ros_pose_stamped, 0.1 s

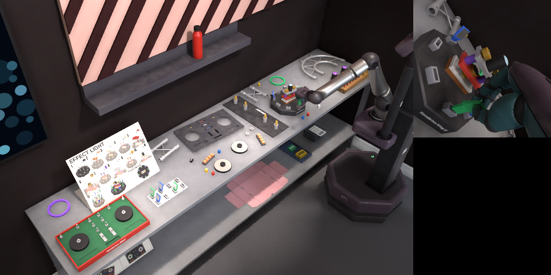R 429 341 115, 23 -50 -84, 96 -4 29, 1, tips 15 38 124, 24 55 126, 6 55 126, -10 42 56, -22 42 51. Base. Camera -720 2075 1588, 57 -48 -67, -65 -76 -1
pose: {position: {x: 0.4291, y: 0.3413, z: 0.1146}, orientation: {x: 0.718, y: 0.635, z: -0.081, w: 0.273}}
gripper: {position: 0.0012}
thumb: {thumb_x: 0.0147, thumb_y: 0.0384, thumb_z: 0.1242}
index: {index_x: 0.0235, index_y: 0.0545, index_z: 0.1259}
middle: {middle_x: 0.0060, middle_y: 0.0547, middle_z: 0.1257}
ring: {ring_x: -0.0100, ring_y: 0.0423, ring_z: 0.0561}
little: {little_x: -0.0220, little_y: 0.0422, little_z: 0.0507}
base: {forward: 0.0000, left: 0.0000, turn_left: 0.000}

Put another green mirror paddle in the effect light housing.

pose: {position: {x: 0.4293, y: 0.3415, z: 0.1127}, orientation: {x: 0.718, y: 0.634, z: -0.077, w: 0.276}}
gripper: {position: 0.0000}
thumb: {thumb_x: 0.0163, thumb_y: 0.0523, thumb_z: 0.1193}
index: {index_x: 0.0218, index_y: 0.0465, index_z: 0.1230}
middle: {middle_x: 0.0053, middle_y: 0.0479, middle_z: 0.1222}
ring: {ring_x: -0.0102, ring_y: 0.0425, ring_z: 0.0560}
little: {little_x: -0.0214, little_y: 0.0418, little_z: 0.0510}
base: {forward: 0.0000, left: -0.0002, turn_left: 0.000}
